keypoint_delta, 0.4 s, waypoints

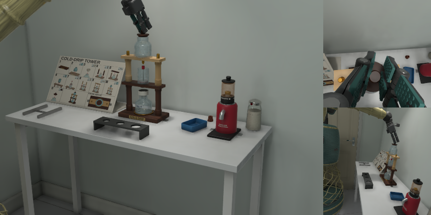R -79 206 1889, 40 85 34, 64 0 -76, 19. Camera 631, 0 30 96, 100 0 0

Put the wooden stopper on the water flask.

R500519501511501484489500511
